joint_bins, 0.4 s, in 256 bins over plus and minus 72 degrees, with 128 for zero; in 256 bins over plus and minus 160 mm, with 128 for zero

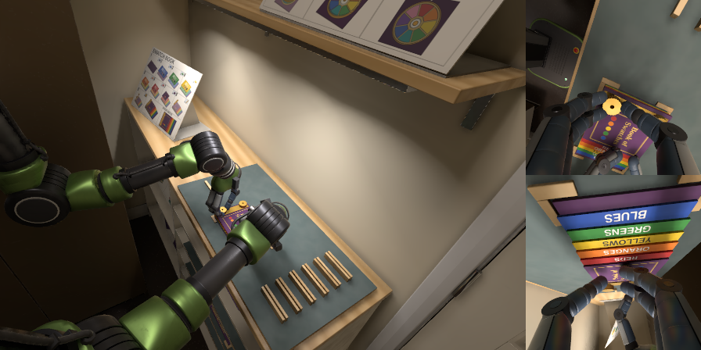R joints -24 11 82 -157 42 27, 560 116 937, -4 67 -74, -100 -6 0, 15, tips 0 -16 145, 12 16 147, -12 16 147. L joints -8 0 107 -19 -75 -150, 504 191 934, -6 -1 -100, 92 38 -6, 16, tips 0 18 144, 12 -16 146, -12 -15 146. Torso joints 735. Camera 263 -350 1527, 44 66 -61, 87 -48 11

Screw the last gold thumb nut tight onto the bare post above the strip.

128 128 128 128 128 128 34 128 128 128 128 128 128 128 128 128 126 129 127 117 123 146 42 128 136 130 128 121 130 128 121 130 128
